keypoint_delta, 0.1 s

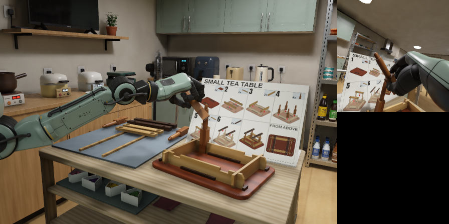R 85 168 929, 58 62 53, 72 -69 2, 21, tips 20 37 148, 31 77 150, 8 76 149, -13 52 68. Base. Camera 381, 0 22 98, 100 -2 0

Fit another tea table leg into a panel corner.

R542503479507486506489510498t502514496i500491497m500494498r500500500 B500500500
